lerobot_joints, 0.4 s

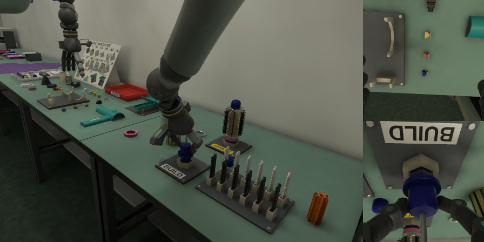R joints 58 68 -112 121 -13 -45 11, 416 -277 69, 47 7 -88, -13 99 1, 27, tips 0 -24 144, 23 86 142, 0 21 146, -23 84 143. L joints -48 120 9 115 -44 3 -139, 402 437 182, 0 0 -100, 0 -100 0, 126, tips 0 76 145, 23 -74 147, 0 -74 147, -23 -74 147. Torso joints 831. Base. Camera -48 -697 404, 67 64 -38, 70 -71 4
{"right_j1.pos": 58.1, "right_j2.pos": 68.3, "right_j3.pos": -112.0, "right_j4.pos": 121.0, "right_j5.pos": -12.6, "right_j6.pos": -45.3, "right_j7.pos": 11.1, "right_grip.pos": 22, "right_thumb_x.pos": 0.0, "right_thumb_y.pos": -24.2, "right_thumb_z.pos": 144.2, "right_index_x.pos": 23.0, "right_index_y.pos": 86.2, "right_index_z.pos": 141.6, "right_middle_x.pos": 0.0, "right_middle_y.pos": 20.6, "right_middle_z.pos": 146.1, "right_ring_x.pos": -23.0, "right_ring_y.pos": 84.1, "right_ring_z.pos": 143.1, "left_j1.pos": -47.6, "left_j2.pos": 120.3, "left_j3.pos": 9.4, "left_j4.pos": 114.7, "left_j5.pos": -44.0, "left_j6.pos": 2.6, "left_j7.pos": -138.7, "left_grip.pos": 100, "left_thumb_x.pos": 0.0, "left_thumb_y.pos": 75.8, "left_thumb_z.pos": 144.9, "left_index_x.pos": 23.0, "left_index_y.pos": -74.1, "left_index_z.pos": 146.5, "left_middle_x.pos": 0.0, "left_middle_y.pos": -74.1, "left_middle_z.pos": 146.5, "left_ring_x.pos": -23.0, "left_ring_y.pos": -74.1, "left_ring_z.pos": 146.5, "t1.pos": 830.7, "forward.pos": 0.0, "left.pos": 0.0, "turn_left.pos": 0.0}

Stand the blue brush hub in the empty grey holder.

{"right_j1.pos": 57.7, "right_j2.pos": 68.0, "right_j3.pos": -112.3, "right_j4.pos": 120.5, "right_j5.pos": -11.6, "right_j6.pos": -45.6, "right_j7.pos": 10.2, "right_grip.pos": 10, "right_thumb_x.pos": 0.0, "right_thumb_y.pos": -13.0, "right_thumb_z.pos": 140.6, "right_index_x.pos": 23.0, "right_index_y.pos": 86.0, "right_index_z.pos": 141.7, "right_middle_x.pos": 0.0, "right_middle_y.pos": 3.9, "right_middle_z.pos": 139.6, "right_ring_x.pos": -23.0, "right_ring_y.pos": 88.3, "right_ring_z.pos": 140.2, "left_j1.pos": -47.6, "left_j2.pos": 120.3, "left_j3.pos": 9.4, "left_j4.pos": 114.7, "left_j5.pos": -44.0, "left_j6.pos": 2.6, "left_j7.pos": -138.7, "left_grip.pos": 100, "left_thumb_x.pos": 0.0, "left_thumb_y.pos": 75.8, "left_thumb_z.pos": 144.9, "left_index_x.pos": 23.0, "left_index_y.pos": -74.1, "left_index_z.pos": 146.5, "left_middle_x.pos": 0.0, "left_middle_y.pos": -74.1, "left_middle_z.pos": 146.5, "left_ring_x.pos": -23.0, "left_ring_y.pos": -74.1, "left_ring_z.pos": 146.5, "t1.pos": 830.7, "forward.pos": 0.0, "left.pos": 0.1, "turn_left.pos": 0.0}
